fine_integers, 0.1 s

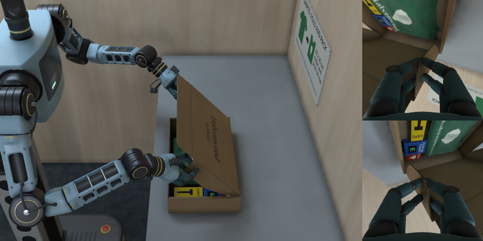R 539 -194 199, 72 39 -58, -20 91 37, 0, tips 19 -5 129, 19 9 131, -19 9 131, -19 -5 130. L 538 185 198, 72 -39 -58, 20 91 -37, 0, tips 18 5 130, 19 -9 131, -19 -9 131, -19 6 130. Base. Camera 515 -1126 1222, 0 75 -66, 100 -1 -1
53934,-19360,19868,-403,22366,5418,0,1863,-532,12943,1857,863,13137,-1857,867,13142,-1857,-545,12961,53827,18462,19832,344,22382,-5393,0,1846,500,13030,1857,-910,13146,-1857,-870,13131,-1857,559,12962,0,0,0

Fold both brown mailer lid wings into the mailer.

52984,-19350,18171,-791,21474,5236,52,1864,94,12691,1857,-912,12164,-1857,-879,12215,-1857,552,12464,52878,18469,18235,726,21486,-5226,0,1850,-204,12796,1857,994,12142,-1857,944,12186,-1857,-562,12397,2,-4,1
